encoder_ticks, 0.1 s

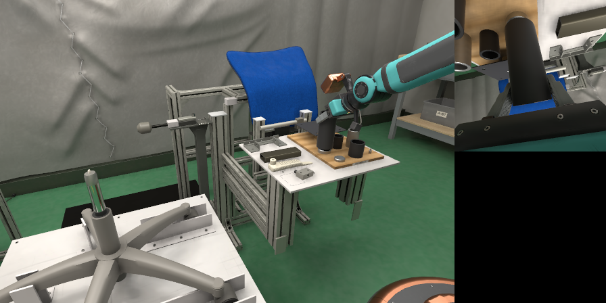R joints -1 -9 130 0 9 0, 677 5 144, 77 1 -64, -1 100 0, 59. Base. Camera -86 669 471, 85 -30 -43, -35 -94 -3
2042,1944,3530,2047,2147,2047,59,0,0,2048

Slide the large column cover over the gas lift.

2016,1920,3497,2037,2205,2059,49,0,0,2048
